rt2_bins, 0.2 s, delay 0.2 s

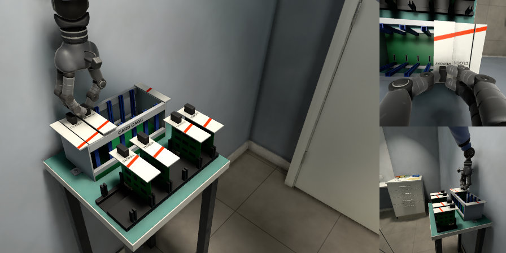R 924 29 154, -2 6 -100, 7 100 6, 9, tips 0 -16 176, 15 15 178, -15 16 177. Camera 275 429 652, 46 -63 -62, -79 -62 4

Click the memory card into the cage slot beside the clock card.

0 128 128 123 128 128 128 255 128 128 128 128 128 128 128 128 128
